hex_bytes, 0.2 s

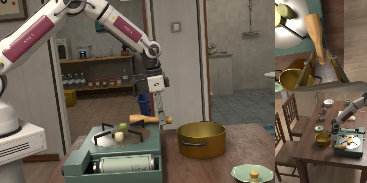R 65 344 1179, 8 100 0, 0 0 100, 46. Camera 1174, -2 19 98, 100 9 0

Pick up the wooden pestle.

7FD80280B800800800AE8
